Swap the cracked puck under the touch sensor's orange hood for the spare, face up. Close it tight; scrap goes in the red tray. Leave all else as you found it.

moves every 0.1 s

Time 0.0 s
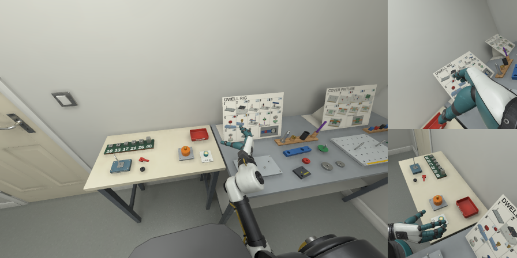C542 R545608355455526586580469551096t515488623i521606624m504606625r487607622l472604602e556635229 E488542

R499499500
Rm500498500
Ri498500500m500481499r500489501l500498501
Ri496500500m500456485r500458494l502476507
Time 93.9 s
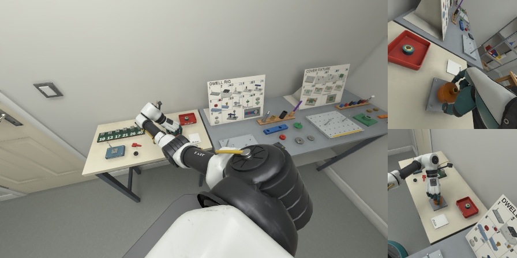C549 R470661380500600500600500500039t516510624i516583626m507545564r490543556l478542551e486607311 E453549

R501499499500445500500i499502500m500500506r500498504l501497506
R501497499500443500500m500500506r500498506l500499503
R501498499501442500500t500501500m500500505r500499505l500500502
R500498498501442500500m500499504l500500502
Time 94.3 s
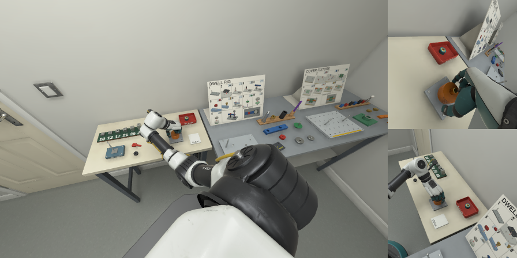C549 R470661380500600499572501569042t515508624i515586626m507544572r490540563l478540557e499623298 E453549

R500499499501442500500m500499503
R500498499501443500500r500500501
R501498499501442500500r500500501l501500501
R500498499500443501500
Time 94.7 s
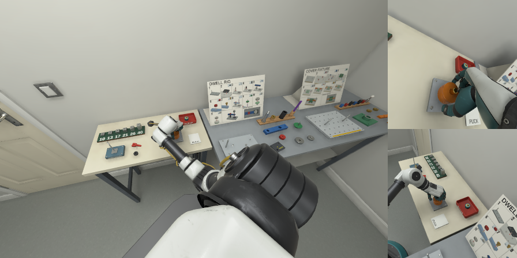C549 R470661380501600500504500600041t515508624i515586626m507543574r490540566l478540558e516629292 E453549

R500499499500442501500
R499498499500443501500l500499501
R500498499500442501500
R499498500499442501500
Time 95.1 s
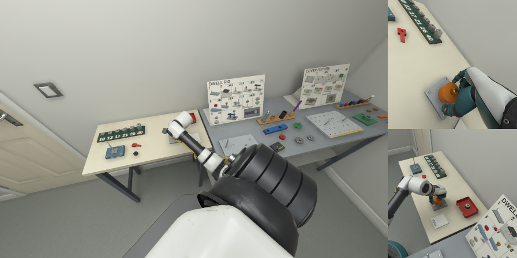C549 R470661380501600501432500573041t515508624i515586626m507543574r490540566l479539560e535626300 E453549

R500498500499444501500
R500498500499445501500
R500498500499445500500
R499497500499445500500
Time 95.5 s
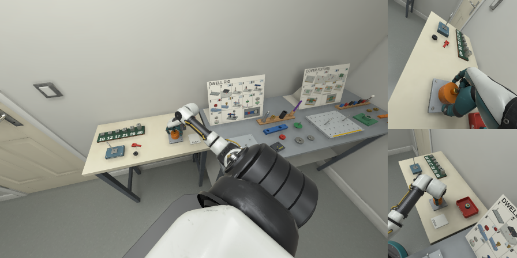C549 R470661380501600501400501507041t515508624i515586626m507543574r490540566l479539560e537617314 E453549

R499497499498444500500
R499498499498444500500
R499497499499448501500
R499497498499455500500
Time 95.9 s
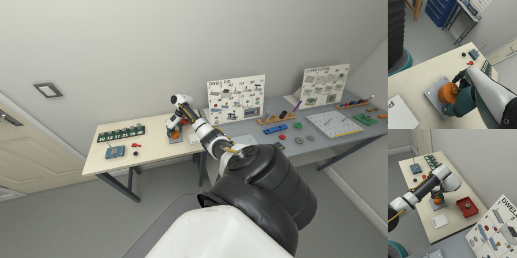C549 R470662380500600501421501438041t515508624i515586626m507543574r490540566l479539560e519608325 E453549

R500496497499462500500
R500496497499474499500
R501496497
hold
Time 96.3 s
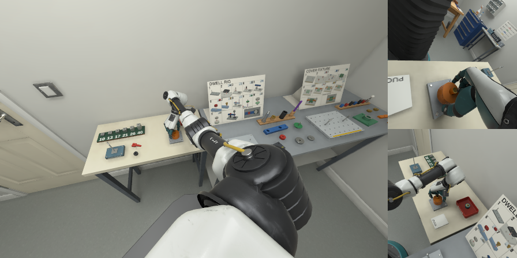C549 R470661380500600500449500414041t515508624i515586626m507543574r490540566l479539560e505599330 E453549

hold
R501497498500500500500
Rt500510500i500490500
Rt500504500i500496500
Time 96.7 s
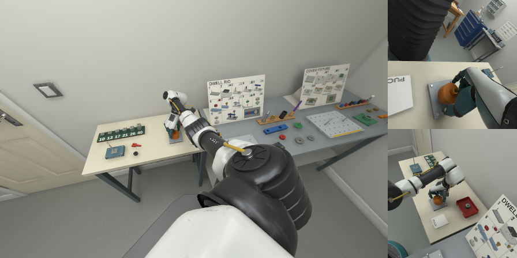C549 R470661380500600500449500414039t516510625i515584626m507543574r490540566l479539560e505599330 E453549

R500498498500501500500t500515499i501485499m500500498r500500498l500501498
Rt500498500i500495500m499500500r499500500l500501500
R500498498500501500500t500499500i500499500
Rt501514498i501485498m500500499r500500499l501500500
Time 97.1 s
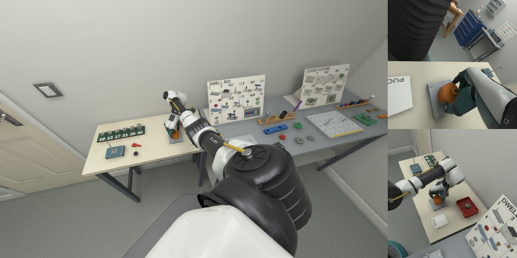C549 R470661380500600500448500415032t515514625i515578626m506543574r490540565l478539559e505599330 E453549

R500498498500508500500t502530493i503471492m500500497r500500497l501500497
R500498499500521500500t503538489i505463487
R501498499500533500500t502536490i504465488m500500497r500500497
R502498498500541500500t503536490i503464488m500500497r500500497l501500498
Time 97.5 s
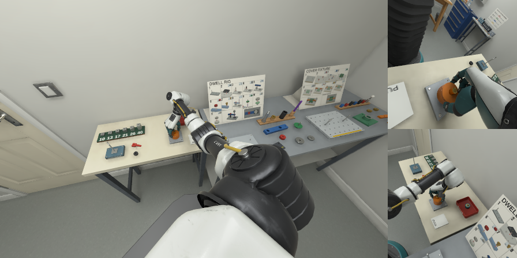C549 R470661380500600500429500429029t513516624i520576626m506543571r490540563l479540556e514605327 E453549

R502498497500548500500i499465488m500500497l501500498
R501498498501553500500t505530492i502470491m500500497r500500497l500500498
R500498498500555500500t507526494i500474493m500500497r500501497l500500498
R500498499501554501500t505522496i504478496m501500497l500500498
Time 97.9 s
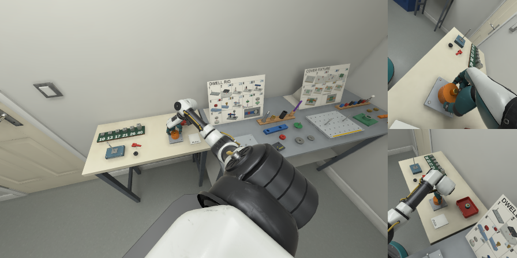C549 R470661380501600500401501489029t514516624i514576625m506543567r490540560l479540554e534615317 E453549

R500498499501554501500t504518497i503481497m501500497r500501497l500501498
R500498498501553500500t502516497i502483497r500501498l500501498
R500498498500554500500t502515498i502484497m500501498
R500498498500556500500t502516497i502481496r500501499l500501499
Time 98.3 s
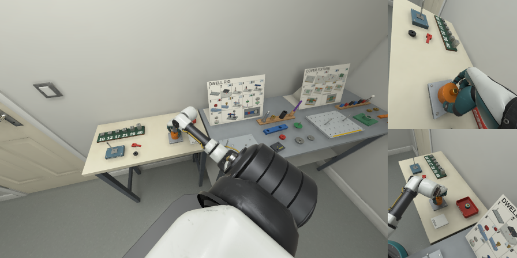C549 R469661380500600499418501558030t515516624i514577625m507543564r490541557l478541552e538623304 E453549

R500498498501557500500t502521496i503476495r500501499
R500498498501558499500t503524495i503474494m500501499
R500498498501559499500t503525495i504472493r499502499
R500498498500560499500
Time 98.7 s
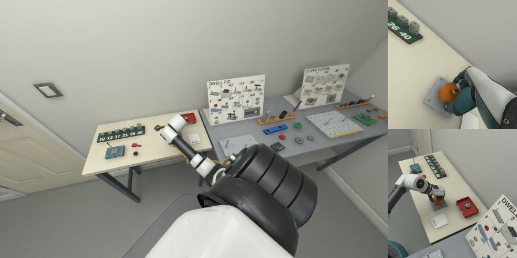C549 R470661380499600500482500598030t515516624i514577625m507545563r490542556l478541551e522630293 E453549

R500498498500559498500i503473494
R499498498500559498500
R499498498500559498500
R500498498500560499500t502523495i504474494
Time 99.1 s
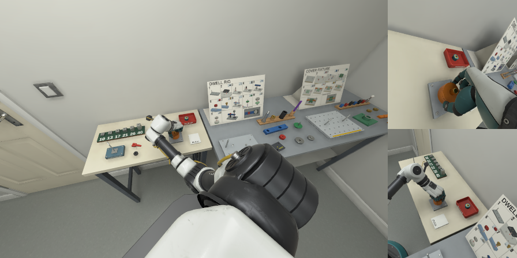C549 R470661380499600500557500582030t516516624i514577625m507545563r489543556l478542551e503625295 E453549

R500498498499560499500
R499498498499559499500t501522495i503476494
R499498498499557499500
R500498498499554499500t502523495i502474494
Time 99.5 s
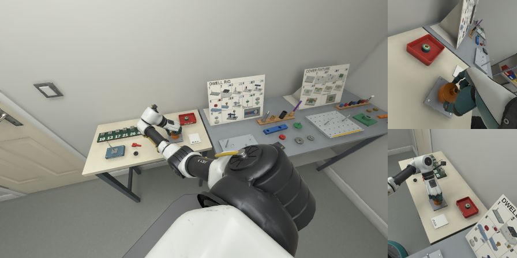C549 R470661380499600500597500526030t515516624i515577625m507545563r489543556l478542551e488612308 E453549

R500497497499541499500
R500497497499523500500
hold
R500497497500501500500
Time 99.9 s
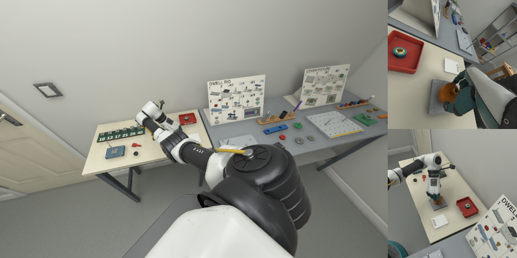C549 R470661380500600500598500479030t515516624i514577625m507545563r489543556l478542551e484601315 E453549

hold
hold
Rt500518497i502481496
R500498498500498500500t500506499i501493499
R500497498500494500500t500499500i500501500
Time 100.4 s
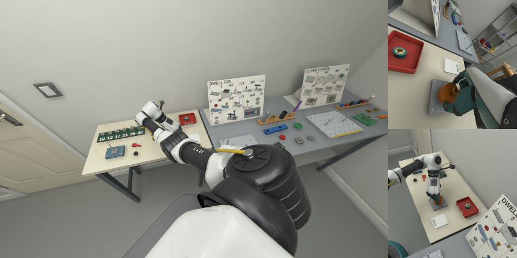C549 R470661380500600500598500480031t516516624i515577625m507545563r489543556l478542551e484602315 E453549

R500497498500487500500t500497500i500503500
R500498498500471500500t499495500i500505500
R500498499500454500500t499492500i501507500m500499505r500498504l501498502
R500499498500445500500t499494500i501507500m500499506r500499503l501498505
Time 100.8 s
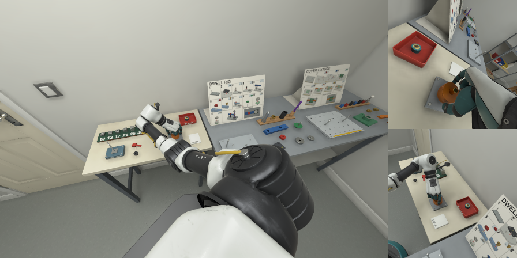C549 R470661380500600499599500516038t516511624i515583625m507545563r489543556l478541551e488611308 E453549

R501498499501442500500t499497500i500503500m500500506r500498507l500499504
R501499498501442500500m499500506r500500504l500499503
R501499499501442500500t500501500i500498500m499500505r500499503l500500502
R500499499500443500500t500501500m500499505r500500502
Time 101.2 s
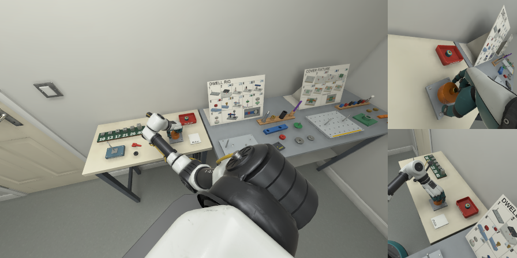C549 R470661380500600500559500581043t515508624i515586625m506544572r490541562l478539556e502625295 E453549

R500498499500443500500r500500502l501500502
R500498499501443500500r500500502
R500498499501443501500r500500502l501500502
R500499499500442501500
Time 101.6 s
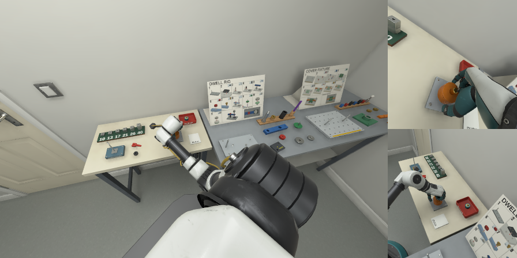C549 R470661380501600500486500599041t515508624i515585625m507543574r490541565l479539558e521630293 E453549

R500498499499442501500r500499501
R500498499499443501500l500500501
R499498500499443501500r500499501
R499499500499444501500
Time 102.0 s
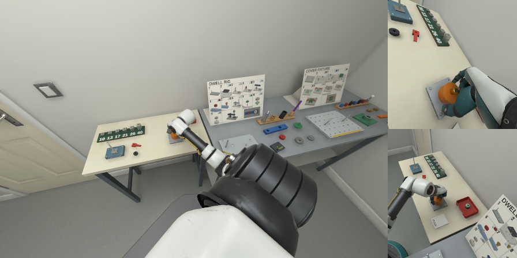C549 R470661380501600500420501560041t515508624i515585625m507543574r490540566l479539559e537624303 E453549

R499498500499445501500
R500498499499445501500
R500497500499445501500
R500497500499444501500
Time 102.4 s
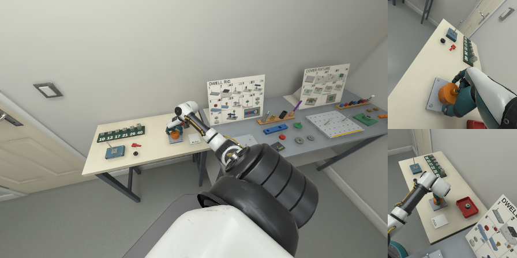C549 R470661380501600501401501490041t515508624i515585625m507543574r490540566l478539560e534616317 E453549

R500498500499445500500
R499497499499448500500
R499497498499455500500
R499496497499460500500
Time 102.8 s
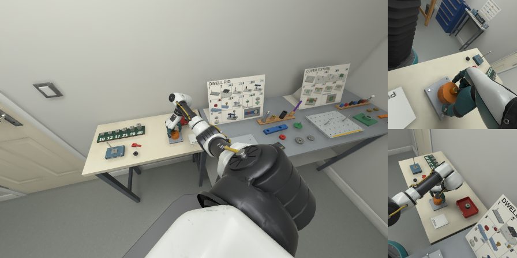C549 R470662380499600501430500429041t515508624i515585625m507543574r490540566l478539560e514605327 E453549

R500496496499473499500
R501496496499487499500
R502497497
hold
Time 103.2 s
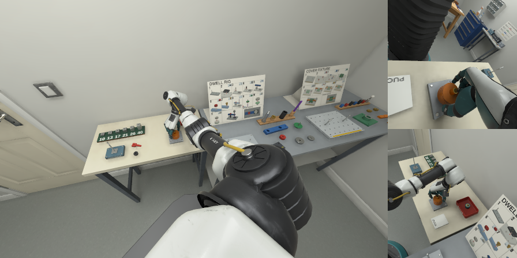C549 R470661380500600500449500414041t515508624i515585625m507543574r490540566l478539560e506599330 E453549

hold
hold
Rt500503500i500496500
R500498498500501500500t500502500
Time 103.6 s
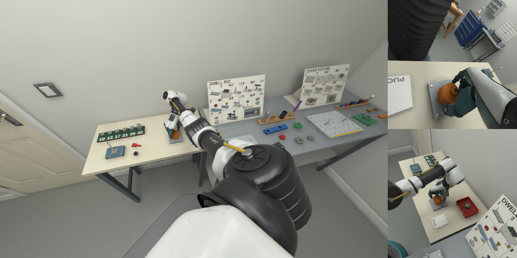C549 R470661380500600500449500414040t515509624i515584625m507543574r490540566l478539560e505598330 E453549

Rt501510500i501490500m500500499r500500499l500500499
R501498498500501500500t500504500i500496500m499500500r501500500l501500500
Rt500504500i500495500
R500498498500503500500t500508499i500490499m500500499r500500499
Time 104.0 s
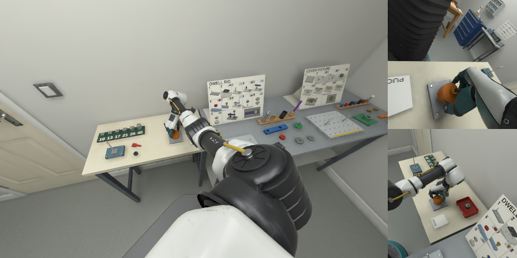C549 R470661380500600500448500415033t515513624i515579625m506543574r491540566l479539559e505599330 E453549

R500498498500516500500t501523496i502476495m500500497r500500497l500500498
R501498499501529500500t503537490i504464488
R502498498500538500500t503538489i504464488m500500497r500500497l500500497
R501498498500545500500t504539488i506462487m500500497r500500497l501500497
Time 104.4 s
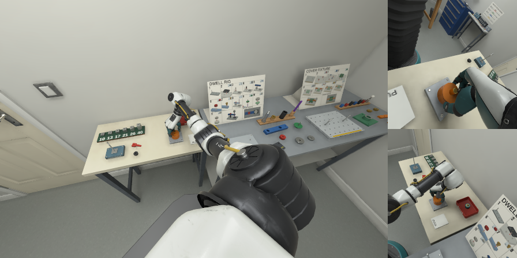C549 R470661380500600500424500436030t514515624i513576625m506543571r491540563l479539557e517607326 E453549

R501498498500551500500t504536490i506465489m500500497
R500498498500554500500t504532492i506468491m500500497r500500497l501501498
R500498498500554501500t503528494i505472493m500500497r500500497l500500498
R500498498500554501500t504523496i504476495m500500497l500500498
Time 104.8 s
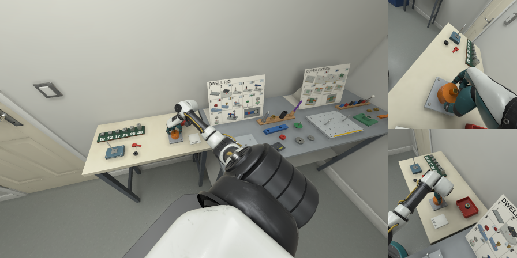C549 R470661380501600499400501500030t513516624i516577625m506543567r491540560l479540554e536616315 E453549

R500498497501554500500t505519497i501480496m500500497r500501497l500500498
R500498497501555500500t505518497i501481496m500500497l500501498
R500498497501556500500t506517497m500501498
R500498498500557500500t505521496i502477495r499501499
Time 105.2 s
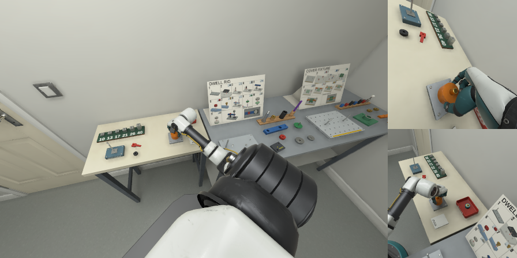C549 R470661380500600500425500566030t513516624i515578625m506544564r491541557l479540552e537625302 E453549

R500498498500558499500t505525495i503473494m500501499l500501499
R499498498500558499500t505528494i504470492r499501499
R499498498501560499500r500502499
R499498498501560499500
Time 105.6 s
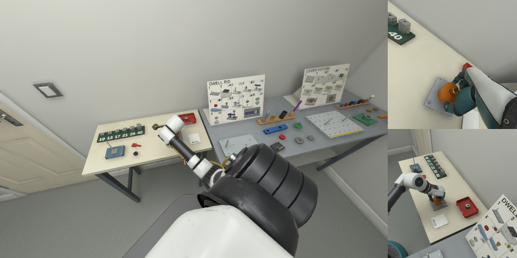C549 R470661380499600499494501600030t514516624i515577625m506545563r490542556l478541551e519630292 E453549

R499498498500559498500
R499498498499559498500
R498498498499559499500
R498498498500559499500t504527494i503472493
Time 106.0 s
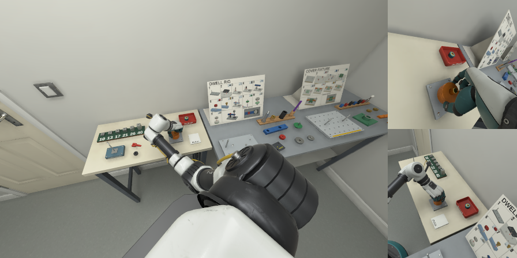C549 R470661380499600500559501581030t515516624i516577625m506545563r490543556l478541551e501624296 E453549

R499498499500559499500
R499498499499558499500
R499498499499555499500
R499497499499548499500
